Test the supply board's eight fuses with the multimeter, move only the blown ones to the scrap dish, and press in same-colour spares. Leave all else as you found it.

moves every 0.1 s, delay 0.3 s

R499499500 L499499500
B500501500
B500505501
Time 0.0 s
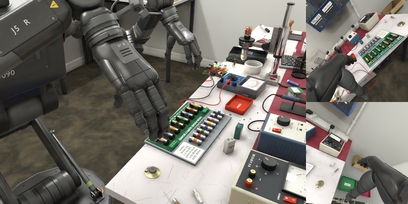C532 R493569351500600500573500432096t515488623i521606624m504606625r487607622l472604602e412550329 L522594469500600500427500568096t515512623i521394624m504394625r487393622l472396602e475599532

B499510502
B499515504
B498520505
B498525506
B498530507
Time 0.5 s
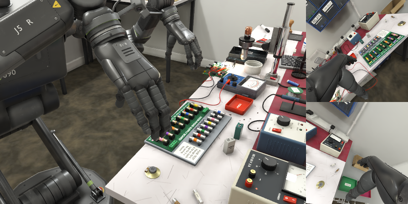C532 R494569352500600500573500432096t515488623i521606624m504606625r487607622l472604602e414550331 L523594470500600500427500568096t515512623i521394624m504394625r487393622l472396602e476600534

B498534508
B497539509
B497542510
B496546511
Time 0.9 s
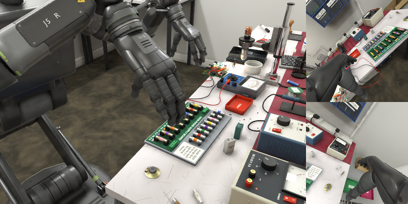C532 R502569363500600500575500433096t515488623i521606624m504606625r487607622l472604602e422550339 L529594481500600500425500567096t515512623i521394624m504394625r487393622l472396602e480600543

B496551512
B496553513
B496556514
B495559514
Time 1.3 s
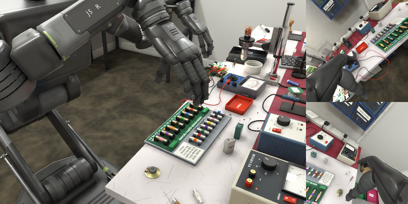C532 R517569382500600500577500436096t515488623i521606624m504606625r487607622l472604602e440550359 L540595501500600500423500564096t515512623i521394624m504394625r487393622l472396602e490600565

L498498500 B495562514
B495564515
B495565516
B495566516
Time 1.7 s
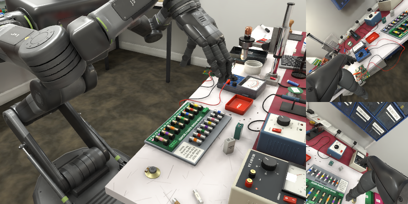C532 R535569407500600500579500439096t515488623i521606624m504606625r487607622l472604602e458550380 L553595527500600500421500561096t515512623i521394624m504394625r487393622l472396602e501600589

B494569516
B494569516
B494569517
B495569517
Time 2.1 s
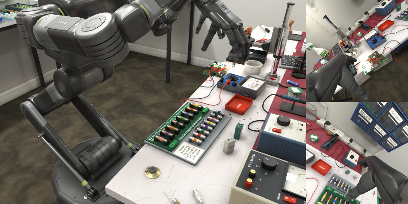C532 R551569432500600500582500442096t515488623i521606624m504606625r487607622l472604602e474550399 L564594552500600500418500558096t515512623i521394624m504394625r487393622l472396602e508600609

B494569517
B494567516
B494567516
B495565515
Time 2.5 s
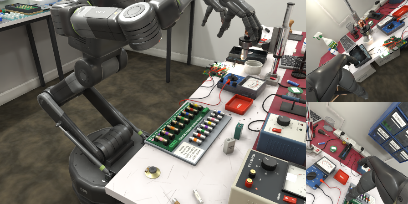C532 R569569463500600500584500446096t515488623i521606624m504606625r487607622l472604602e493550427 L577594584500600500416500554096t515512623i521394624m504394625r487393622l472396602e518599638

B495563515
B495561515
B496558514
B496556513
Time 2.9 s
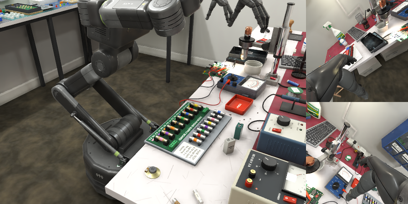C532 R587569498500600500587500451096t515488623i521606624m504606625r487607622l472604602e515550461 L588594619500600500413500549096t515512623i521394624m504394625r487393622l472396602e528599673

B496553512
B496548511
B497545511
B497542510
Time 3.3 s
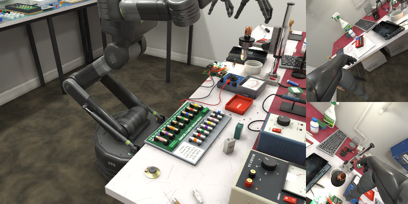C532 R598569522500600500589500454096t515488623i521606624m504606625r487607622l472604602e526550479 L595594643500600500411500546096t515512623i521394624m504394625r487393622l472396602e532599692

B497536509
R498499499 B498532508
B498528507
B498524505
